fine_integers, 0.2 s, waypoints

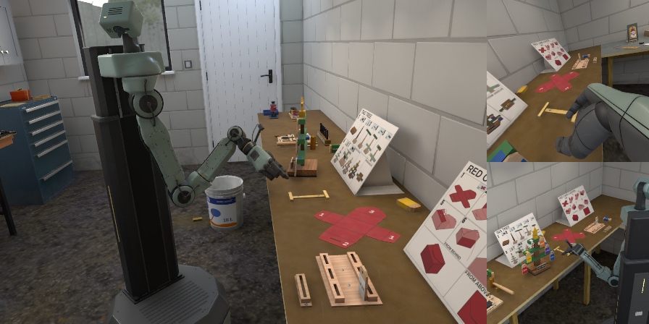R 408 405 78, 46 59 -66, 76 -65 -6, 28, tips 19 24 149, 20 88 150, 7 52 90, -13 48 80. Base. Camera 1334 -640 601, -71 63 -32, 68 73 -6
40827,40491,7829,-23359,-10378,-10146,2756,1929,2374,14868,1987,8835,15013,749,5246,8982,-1328,4837,7965,0,0,0

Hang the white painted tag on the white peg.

44802,36814,7547,-23475,-10536,-10058,2772,1934,2364,14867,1962,8853,15013,735,5248,8995,-1327,4837,8038,-22,-2,-1
